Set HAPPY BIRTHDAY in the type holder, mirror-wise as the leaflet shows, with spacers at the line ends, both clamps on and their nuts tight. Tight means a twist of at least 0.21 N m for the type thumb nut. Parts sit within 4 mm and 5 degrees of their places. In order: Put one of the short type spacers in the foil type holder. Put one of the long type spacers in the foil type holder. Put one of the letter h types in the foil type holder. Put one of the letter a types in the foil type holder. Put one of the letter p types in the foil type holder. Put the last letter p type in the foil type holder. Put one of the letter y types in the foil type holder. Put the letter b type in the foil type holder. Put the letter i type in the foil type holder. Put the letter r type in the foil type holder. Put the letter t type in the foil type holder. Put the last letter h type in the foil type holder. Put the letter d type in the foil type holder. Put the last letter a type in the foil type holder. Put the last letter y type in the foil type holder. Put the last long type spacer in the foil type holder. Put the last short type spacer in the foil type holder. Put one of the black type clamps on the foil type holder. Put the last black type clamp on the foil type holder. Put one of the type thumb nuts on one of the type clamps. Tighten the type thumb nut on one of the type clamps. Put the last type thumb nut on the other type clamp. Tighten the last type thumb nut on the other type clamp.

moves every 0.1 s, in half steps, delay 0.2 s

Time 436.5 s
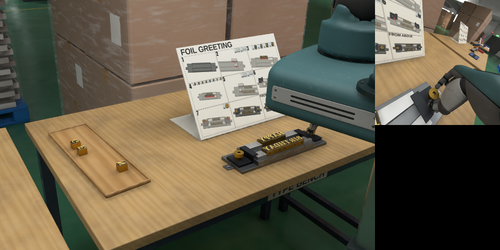C526 R599641539478596516557500582019t514525623i515573625m507544569e602505522

Rt503491501
Rt503490501
hold
Rt504489502
Rt504488502
Rt505488502
R496502495498490491500
R495502497496476483500t506487501
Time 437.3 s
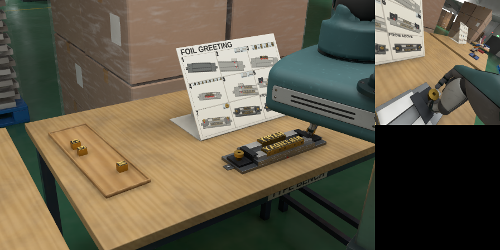C526 R599641539478596516556499583020t513523624i515573625m507543574e602504522

R492500497495458467500
R492502497493442456500
R490504495493432446500t502486501
R488504495493428443500
R488504492494428441500
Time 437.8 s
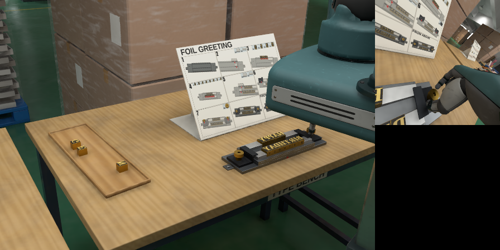C526 R599641540504600508518492598024t517519625i515573625m507543574e598503522

R489502494495434446500t502494500
R493502498497450457500t500500499
R494502500498466473500t497503499i500496500
R497502500498482486500t497506499
Rt498506500i500496500
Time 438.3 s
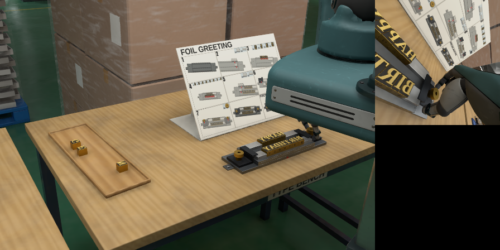C526 R598641539539591515466499594031t517512625i515572625m507543574e593506524

Rt499506500i500496500
Rt499505500i500496500
Rt500505500i500496500
Rt500505500i500501500
Rt500505500i500501500
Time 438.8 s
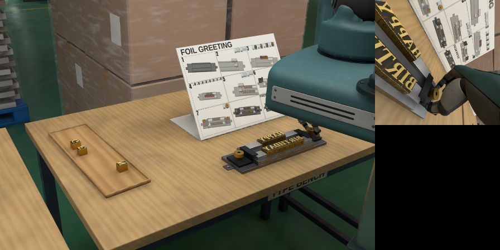C526 R598641539541590516463500593020t515520624i515567625m507543574e593506524

Rt500505500
Rt500505500
Rt500505500
Rt500505500
Rt500505500
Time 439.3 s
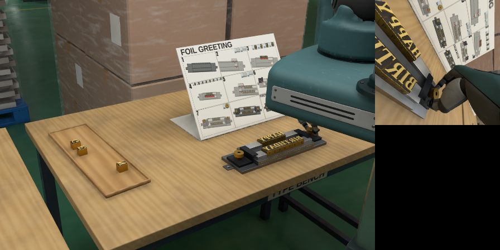C526 R598641539541590516464500593013t515527624i515568625m507544574e593506524

Rt500509498i501490498m500500499
Rt502519493i503480494m500500497
Rt503527489i505473490
Rm500500497
Rt503528489i503473489m500500497
Rm500500497
R499500498498504504500m500500497
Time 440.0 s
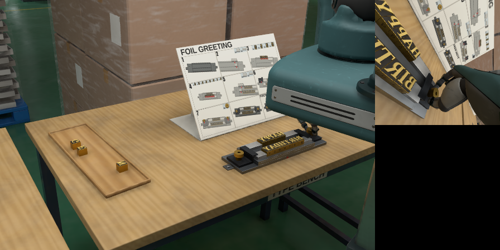C526 R598641539541590516464500593009t515530624i522564625m507544570e593506524

R499496498497510508500t509529489m500500497
R500496500495516515500
R500496500493522519500t511529488m500500497
R501496502493526522500
R501494502494530524500t513528488i494476489m500501498
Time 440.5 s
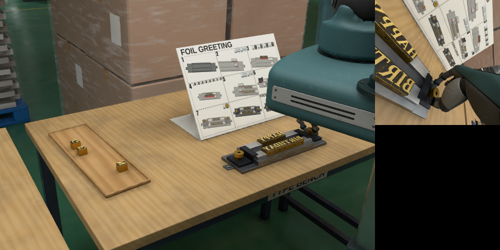C526 R598641539535593511472500596006t511531624i526561625m507544566e594504523

R501494502497532524500t515527489i494475489
R503494503500534524500
R505492503502534524500i504474490m500501499
R506490500502534524500t504527489i504477490
R506490500504534523500
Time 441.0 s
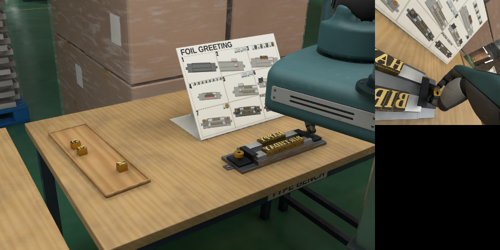C526 R598642539516599500498501600008t520531624i515564625m507545563e597502522

R506490500504534523500
R507490499506534522500
R509490498507534520500
R509490498508534522500
R507490496510534521500
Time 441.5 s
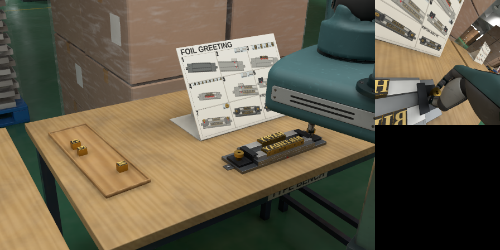C526 R598642539496600501528500596009t518531624i515563625m507545562e599502522

R507490496510532521500
R507490496510528518500
R507490496509522513500
R507490496508516509500
R507490496504510505500
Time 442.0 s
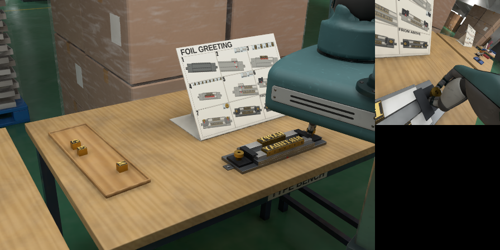C526 R598642539480597512552500585009t515531624i515564625m507545562e601505522

Rt507521493i503482494
R507490499t503507498i501493498
Rt500499500i500501500
Rt501497500i500503500
Rt501497500i500505500
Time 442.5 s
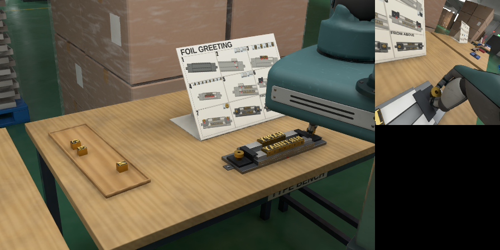C526 R598642539478596515556500583011t513529625i515565625m507545562e601505522

Rt502492499i500509500m500499505
Rt502492499i500506500m500499506
R499502498500500500500t502492499i500502500m500500506
Rt502492500m499500506
R498500494m499499505
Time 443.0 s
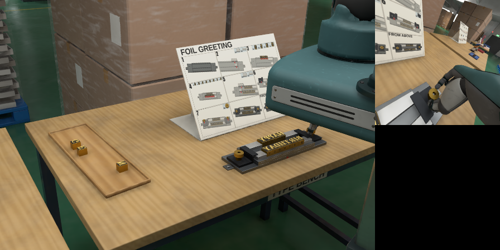C526 R599641539478596515557500582020t514524623i515573625m507544567e602505522

Rt503492501m500499504
Rt503491502
hold
Rt503490502
hold
R498500494t503489502i500501500
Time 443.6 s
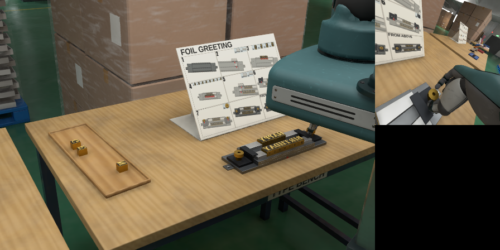C526 R599641539478596516557499582020t514523624i515573625m507544574e602504522

R499490496
R500476494499500498500t504488501
R503448492496488490500t504488501
R508424493492472478500t503485500i500505500
R507408499487450461500t499492499i500511500
R506404500482432449500t498498499
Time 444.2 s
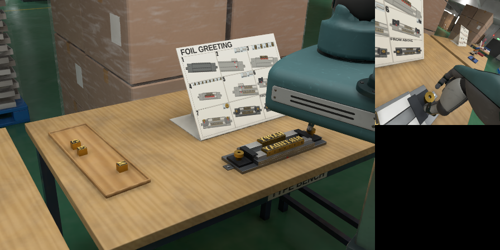C526 R600631538485598512549497587034t518510625i515575625m507544574e601493518

R503408497484432451500t497502499
R503418497486444459500t498502500
R504440499491464474500
R504460499495484488500
R502482499
